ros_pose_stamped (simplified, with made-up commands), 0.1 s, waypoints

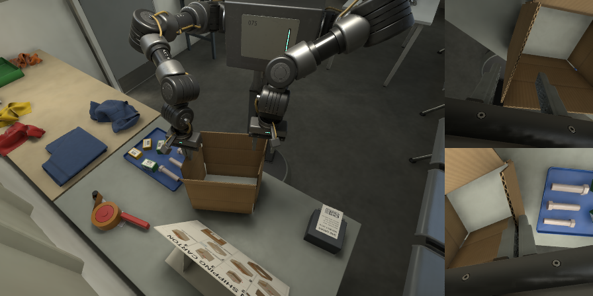R 605 -162 276, -1 0 -100, 4 -100 0, 3. L 528 91 326, -1 -5 -100, 15 -99 4, 50. Base. Camera 1032 146 941, -58 -24 -78, -33 94 -4
right_pose: {position: {x: 0.6053, y: -0.1621, z: 0.2758}, orientation: {x: -1.000, y: -0.018, z: 0.003, w: 0.001}}
right_gripper: {position: 0.0027}
left_pose: {position: {x: 0.5283, y: 0.0908, z: 0.3263}, orientation: {x: 0.997, y: 0.077, z: -0.008, w: 0.022}}
left_gripper: {position: 0.0504}
base: {forward: 0.0000, left: 0.0000, turn_left: 0.000}

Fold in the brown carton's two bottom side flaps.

right_pose: {position: {x: 0.6058, y: -0.1615, z: 0.2755}, orientation: {x: -1.000, y: -0.018, z: -0.001, w: 0.000}}
right_gripper: {position: 0.0000}
left_pose: {position: {x: 0.5156, y: 0.0942, z: 0.2950}, orientation: {x: 0.998, y: 0.053, z: -0.005, w: 0.013}}
left_gripper: {position: 0.0384}
base: {forward: 0.0000, left: 0.0000, turn_left: 0.001}
